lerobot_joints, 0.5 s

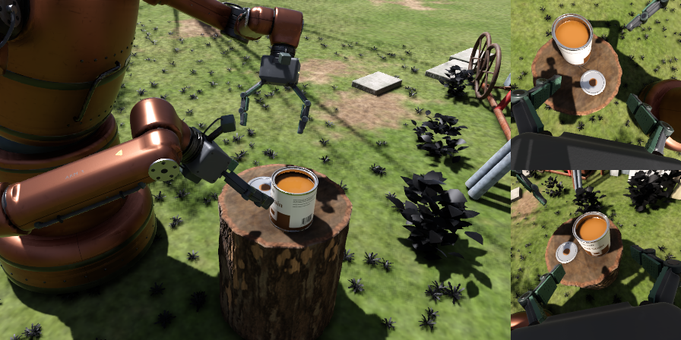R joints 31 52 -2 113 -113 65 -18, 680 -201 544, 50 50 -71, 71 -71 0, 138. L joints 68 47 -39 115 78 -80 159, 672 24 557, 0 -52 -86, -100 0 0, 138. Torso joints 52. Camera 849 -850 1050, -20 80 -57, 97 26 2
{"right_j1.pos": 31.0, "right_j2.pos": 51.8, "right_j3.pos": -2.3, "right_j4.pos": 112.5, "right_j5.pos": -113.1, "right_j6.pos": 64.7, "right_j7.pos": -17.7, "right_grip.pos": 100, "left_j1.pos": 67.7, "left_j2.pos": 47.2, "left_j3.pos": -39.4, "left_j4.pos": 115.3, "left_j5.pos": 77.5, "left_j6.pos": -79.6, "left_j7.pos": 159.1, "left_grip.pos": 100, "t1.pos": 51.8}

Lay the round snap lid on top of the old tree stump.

{"right_j1.pos": 31.1, "right_j2.pos": 51.8, "right_j3.pos": -2.4, "right_j4.pos": 112.5, "right_j5.pos": -113.2, "right_j6.pos": 64.8, "right_j7.pos": -17.6, "right_grip.pos": 100, "left_j1.pos": 66.7, "left_j2.pos": 48.0, "left_j3.pos": -37.8, "left_j4.pos": 115.4, "left_j5.pos": 79.2, "left_j6.pos": -78.7, "left_j7.pos": 157.8, "left_grip.pos": 100, "t1.pos": 51.8}
